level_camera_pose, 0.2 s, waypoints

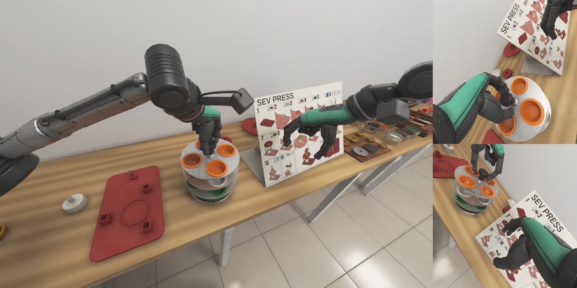R 236 261 297, 0 100 0, -72 0 70, 64, tips 15 8 125, 23 86 125, 6 86 126, -10 40 66, -22 39 59. L -18 250 300, 0 100 0, -33 0 -95, 38, tips 15 -20 125, 24 -73 125, 7 -74 125, -10 -39 64, -22 -39 58. Base. Head 0 32. Camera 438, 0 64 77, 100 0 0
R559565324500600500428500570064t500500500i500500500m500500500r500500500l500500500 L496563325500600500467500405038t500500500i500500500m500500500r500500500l500500500 B500500500 E500500

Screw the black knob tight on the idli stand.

R559565324500600500428500570063l500500499 L496562325500600500500500400038r500500501l500499501
